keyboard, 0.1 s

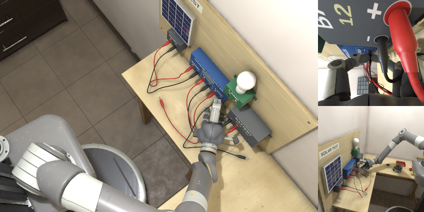R 218 1260 411, 22 12 97, 5 99 -14, 3, tips 0 -16 159, 30 107 171, 0 10 161, -30 95 176. Base. Camera 1388, 0 95 30, 100 0 0

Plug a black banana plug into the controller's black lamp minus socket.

> d1 x3
